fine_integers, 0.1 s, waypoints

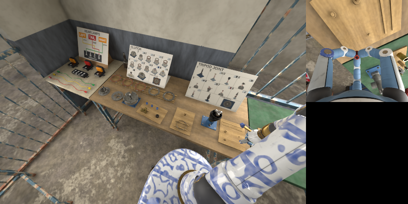R 444 -265 869, 11 -5 -99, 55 -83 11, 7, tips 0 -12 132, 10 6 132, -10 6 132. Base. Camera 7 181 1583, 54 25 -81, 42 -91 0
44407,-26452,86859,29208,8915,1362,715,0,-1226,13169,980,553,13202,-965,569,13179,0,0,0

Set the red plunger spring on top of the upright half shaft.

45916,-22651,93021,27201,10847,2968,0,0,-757,12900,350,218,12807,-375,210,12802,8,2,2
